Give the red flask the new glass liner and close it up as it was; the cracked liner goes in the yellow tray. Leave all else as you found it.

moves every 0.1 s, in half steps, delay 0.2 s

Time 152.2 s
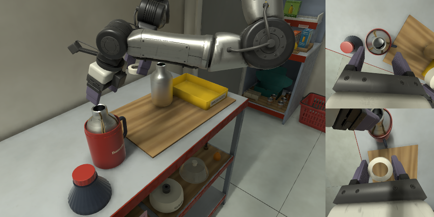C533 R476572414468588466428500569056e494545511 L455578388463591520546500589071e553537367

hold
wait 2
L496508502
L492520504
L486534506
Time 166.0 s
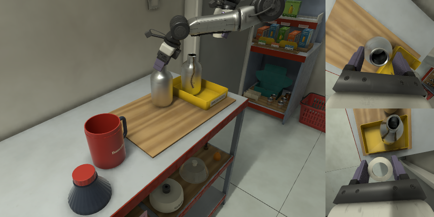C533 R561572510467588467430500571056e583545606 L495594478458589516535500594072e594536474

hold
hold
L500500500500500500469
hold
hold
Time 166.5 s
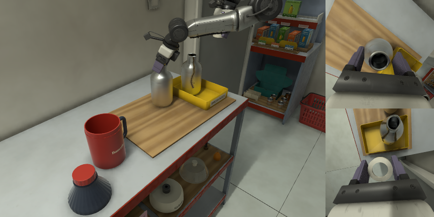C533 R561572510467588467430500571056e583545606 L494596478458589516535500594072e593536475

hold
hold
hold
hold
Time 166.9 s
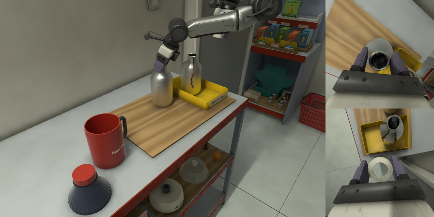C533 R561572510467588467430500571056e583545606 L494596478458590516535500594047e593536475

hold
L500498500
L500494500
L500484500
L498466500
L500450498
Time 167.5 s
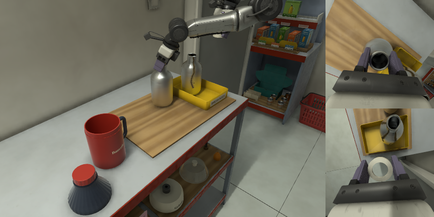C533 R561572510467588467430500571056e583545606 L494595478458590516535500594046e594536474

L502428498e514500480
L508412498
L518404498
L530404498
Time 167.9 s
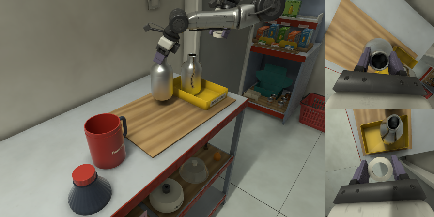C533 R561572510467588467430500571056e583545606 L495580478458590515535500594046e596536471

L540410497
L542420497
L534440499
L524460500
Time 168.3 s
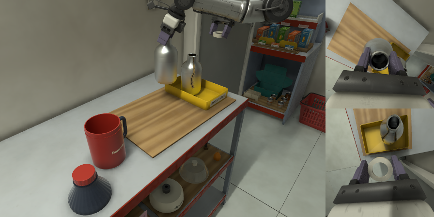C533 R561572510467588467430500571056e583545606 L503560477458590515535500594046e602537467

L512480500
hold
hold
B501501500
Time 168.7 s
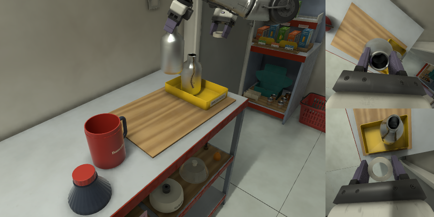C533 R561572510467588467430500571056e583545606 L506555477458590516535500594046e604537466

B504502500
B510505501
B518508501
B527512501
B534516501
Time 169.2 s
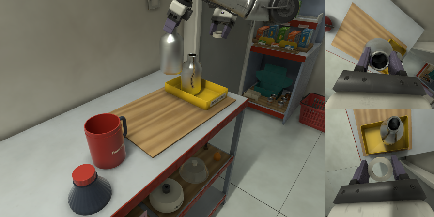C533 R559572507467588467430500571056e580545602 L504556474458590516535500594046e601537463

B540518502
L500498498 B545520503
B550523503
B555526502
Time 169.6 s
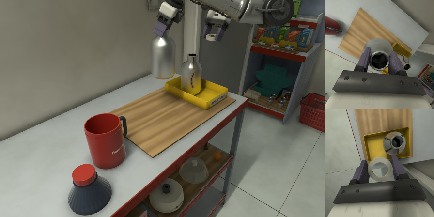C533 R548572495467588467429500571056e567545589 L493555462458590515534500594046e589537449

B559527502
B562527503
B564528504
B564529503
